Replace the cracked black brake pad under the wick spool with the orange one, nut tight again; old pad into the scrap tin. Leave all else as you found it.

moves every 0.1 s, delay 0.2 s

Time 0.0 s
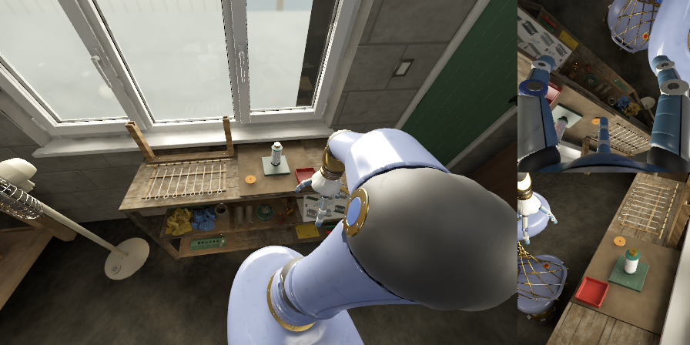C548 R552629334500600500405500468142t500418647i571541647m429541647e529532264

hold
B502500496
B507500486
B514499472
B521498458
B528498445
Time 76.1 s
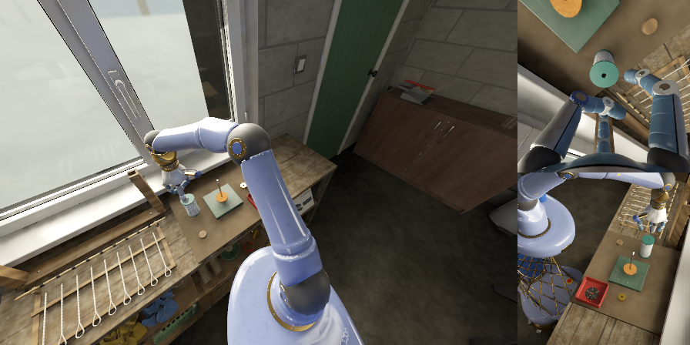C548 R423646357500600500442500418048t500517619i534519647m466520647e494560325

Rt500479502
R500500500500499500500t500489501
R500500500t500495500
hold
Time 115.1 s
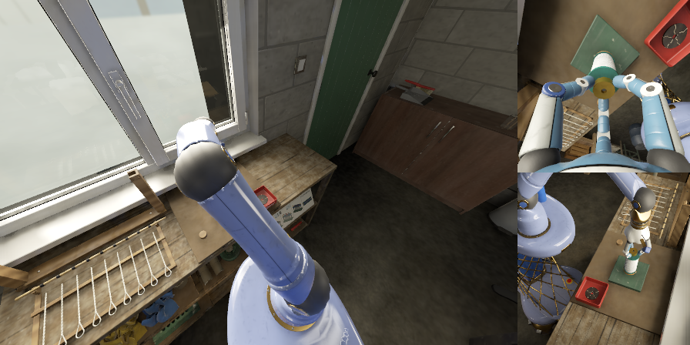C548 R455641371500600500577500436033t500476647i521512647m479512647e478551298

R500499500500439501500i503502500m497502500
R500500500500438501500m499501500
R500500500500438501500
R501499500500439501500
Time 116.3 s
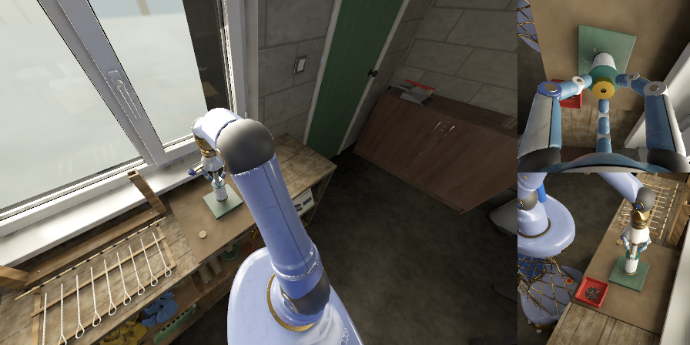C548 R456641371500600501459500591042t500471647i525514647m475514647e494546306

R500500500500438500500
R500500500500438500500
R500500500500439500500
R500500500500439500500
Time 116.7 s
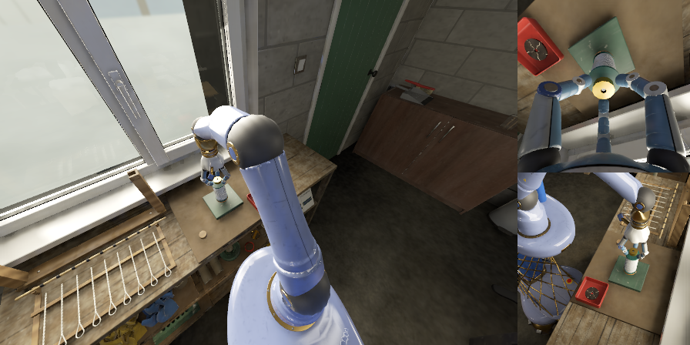C548 R455641371500600500403500525042t500471647i525514647m475514647e498546309

R500500500500439500500
R500499500500439500500
R501499500500439500500
R500500499500439501500
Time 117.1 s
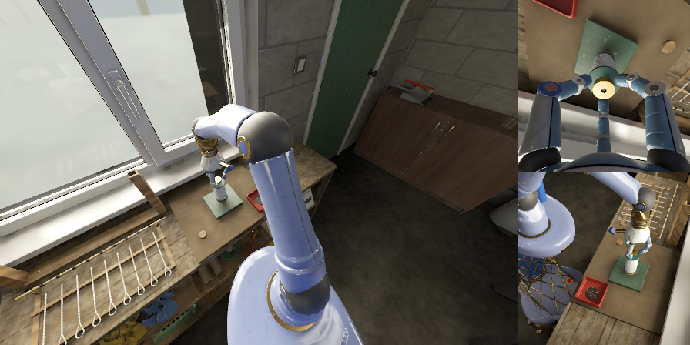C548 R455641371500600500420500440042t500471647i525514647m475514647e502547312

R500500500500438501500
R500500500501438500500
R501500500501439500500e507502505
R500500500500441500500
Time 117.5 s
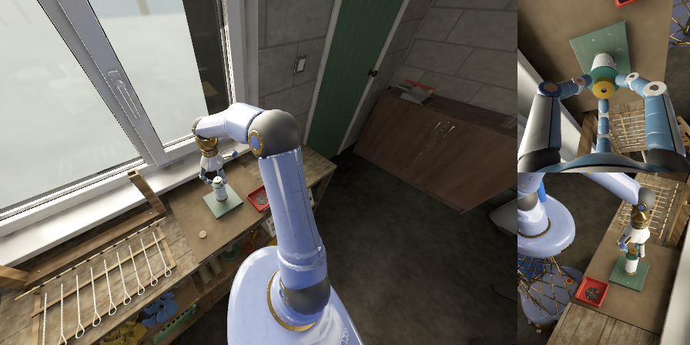C548 R455641371500600500497500400042t500471647i525514647m475514647e506547316

R500500500500451500500e515506513
R501501499500462500500e531515528
R502499500500475500500e534519530
R501498502500489501500
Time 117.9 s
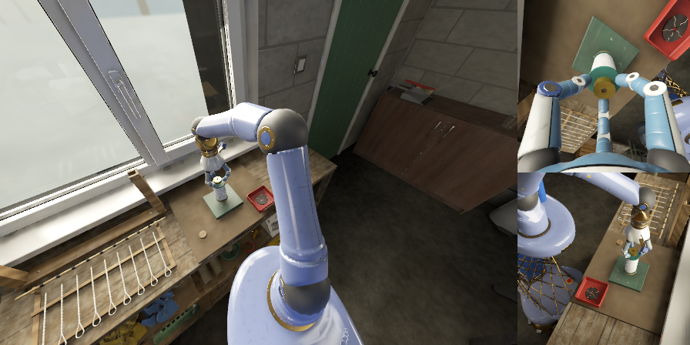C548 R456642371501600500572499431042t500471647i525514647m475514647e515551323

hold
hold
hold
Rt500505500i495498500m505498500e503502503
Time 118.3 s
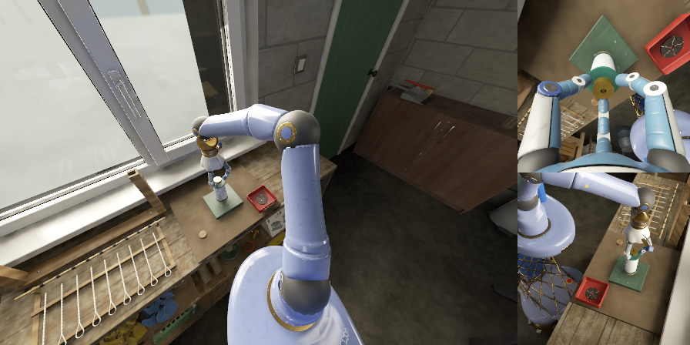C548 R456641371500600500579500439042t500471647i525514647m475514647e519553327

hold
R500500500500501500500t500505500m505497500e504504504
R500499500t500505500i495497500m504497500e504504504
Rt500505500i496497500m504497500e503502503
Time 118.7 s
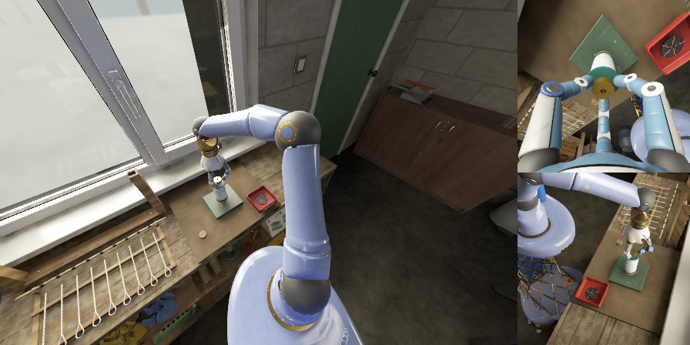C548 R455641371500600500579500438034t500475647i521512647m479513647e520554328

R500500500500503500500t500501500i499499500m501499500
R500500500500515500500t500509496i490494495m511493494
R500500500500529500500t500517492i480489488m521487488
R500500500500544500500t500523488i473485482m527483482
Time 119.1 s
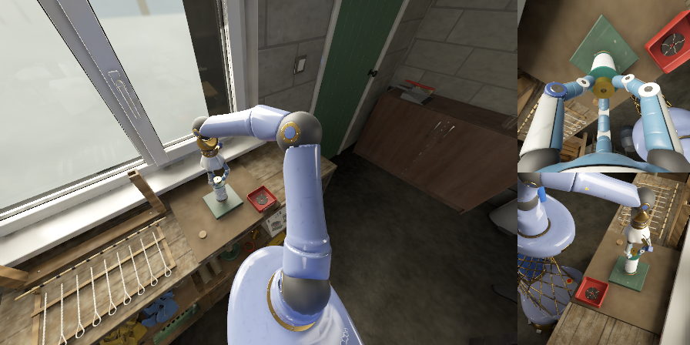C548 R455641371500600500576500435031t500477648i520511647m480512648e521555329

R500500500500555500500t500521489i474486483m526484483
R500499500500559500500i475486484
R500499500499560500500
R500499500499560500500
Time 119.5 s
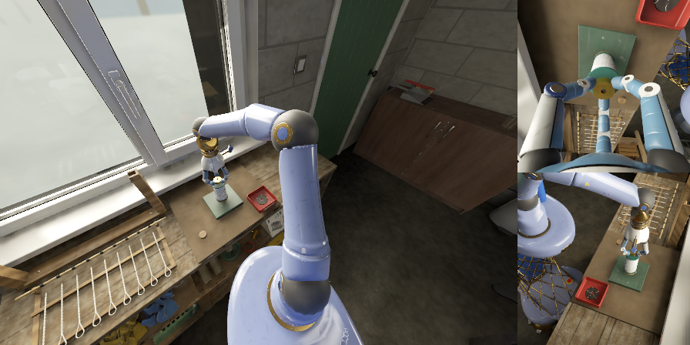C548 R455641371500600500518500402027t500479646i518511646m481511646e518552325

R500499500500560499500
R500499500500560499500
R500499500500560500500
R500498500500560500500
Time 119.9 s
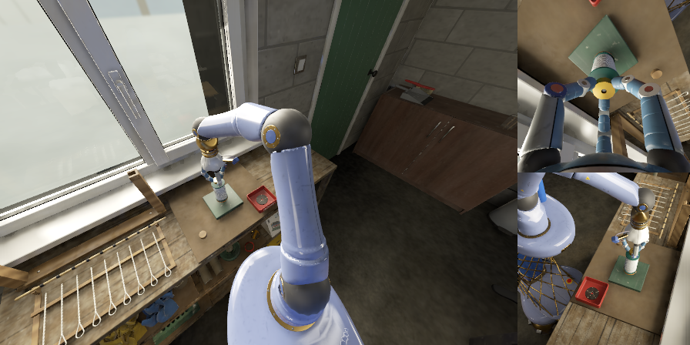C548 R456641371500600500436500423027t500479646i519511646m482512646e513549321

R500498500500560500500
R500499500499560500500
R500499500499560500500
R500498500500560500500
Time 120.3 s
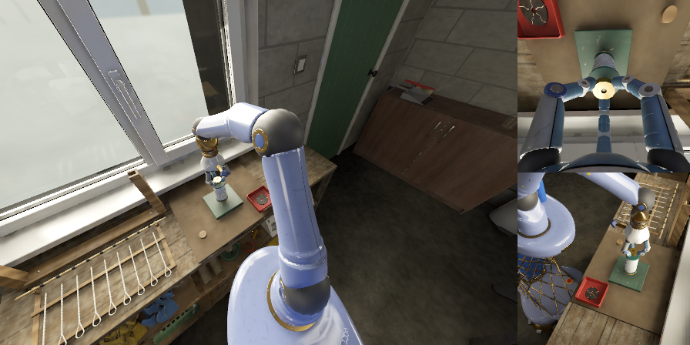C548 R456641371500600500400500499027t500479646i519511646m482512646e508548317

R500498500500560500500
R500498500500560500500
R500498500500560500500
R500498500500560500500
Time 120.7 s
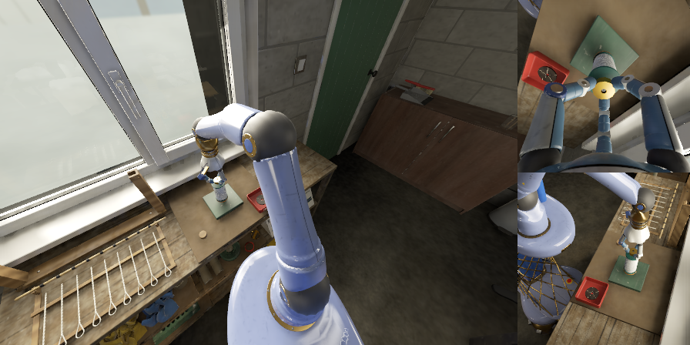C548 R456641371500600500436500576027t500479646i519511646m482511646e504547314

R500498500499560500500
R500498500499560500500
R500498500500560500500
R500498500500560500500
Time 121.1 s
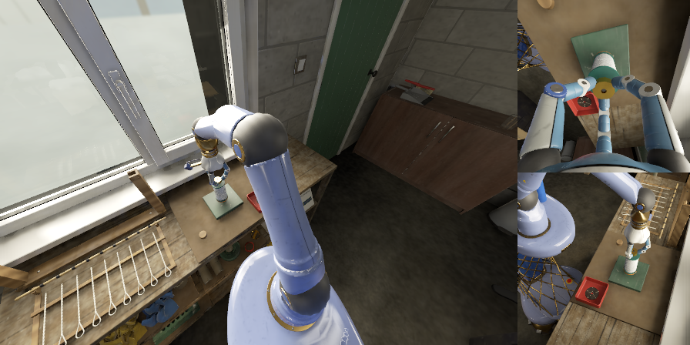C548 R456641371500600500517500598027t500479646i519511646m482511646e500546311

R500498500500558500500
R500498500500551500500
R500498500500542499500i474487485
R500498500500533499500
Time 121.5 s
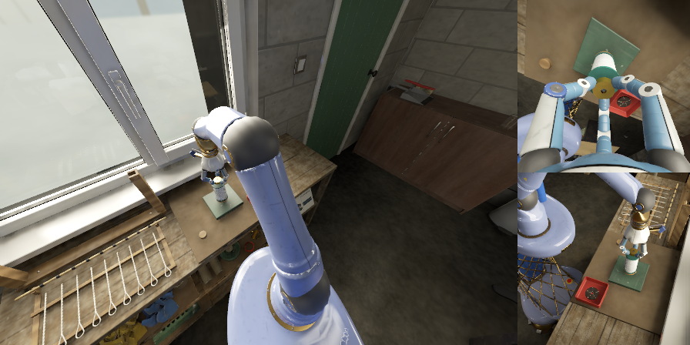C548 R455641371500600500585500552027t500479646i518511646m481512646e496546308

R500498500500527500500t500518491i477489487m523485486
R500498500500525500500t500514494i481491491m518487490
R500498500500525500500
R500498500500525500500i481491490
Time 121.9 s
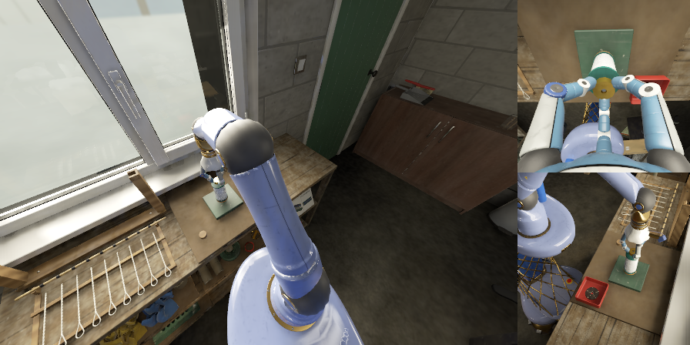C548 R455641371500600500600500507027t500479646i519511646m481512646e494547307

R501499500500525500500t500515493i479490489m520486488
R500499500500525500500t500517492i477489487m522485486
R500499500500525500500t500519490i474488485m524483484
R500499500500525500500t500520490i473487484m525482483
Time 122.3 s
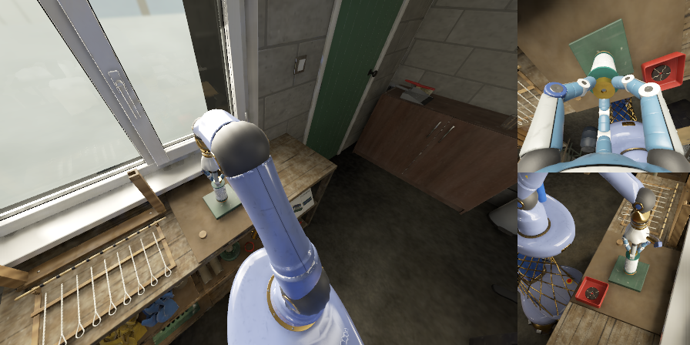C548 R456641371500600500596500471028t500479646i519511646m482512646e492547306

R500498500500524500500
R500498500500518500500i472489484
R500499499500512500500m523478483
R500499499500509500500i471493484m522477483
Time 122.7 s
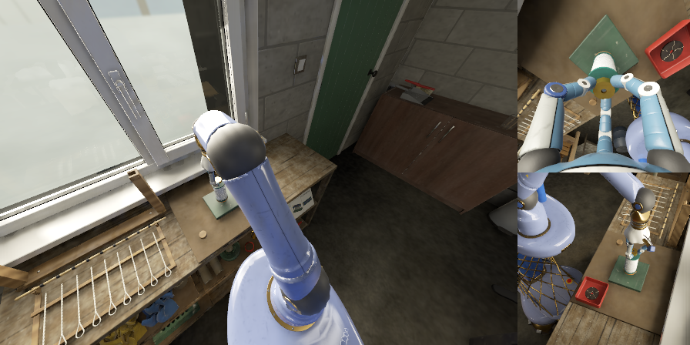C548 R455641371500600500579500439027t500479646i520507646m483515646e490547304

R500498499500509500500
R500499499500509500500i470495484m521475483
R500499499500509500500
R500499500500499500500i470496484m520474483
